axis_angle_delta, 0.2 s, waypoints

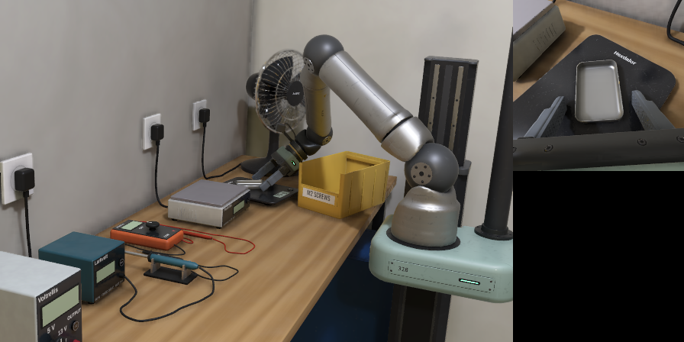R -229 -501 815, 42 -63 -65, -83 -56 0, 86. Camera 1533 147 1351, -90 -34 -26, -36 93 5

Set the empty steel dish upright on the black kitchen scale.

position: 0.0 0.0 0.0; rotation: 0.77 0.63 0.12 0.1
